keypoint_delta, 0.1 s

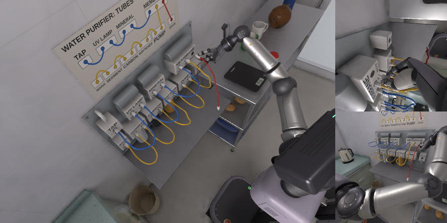R 64 649 688, -100 -1 -7, 0 99 -11, 3, tips 14 28 105, 14 49 106, 6 38 53, -9 36 46. Base. Camera 1786, -13 85 51, 99 15 0

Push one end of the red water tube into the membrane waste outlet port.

R489499510501505500501496501t502508498i501491497m500500500r500500500 B500500500
